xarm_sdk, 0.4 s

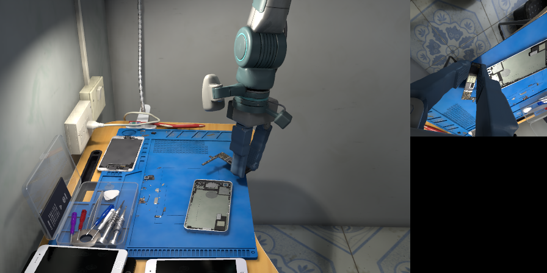R 220 473 33, -10 11 -99, -67 73 15, 18. Camera -560 527 527, 88 2 -47, 2 -100 1
arm.set_servo_cartesian([220.2, 472.5, 32.9, 171.6, 0.1, -137.5])
arm.set_gripper_position(166)

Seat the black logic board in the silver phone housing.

arm.set_servo_cartesian([171.1, 499.1, 32.5, 173.0, 0.3, -161.3])
arm.set_gripper_position(112)
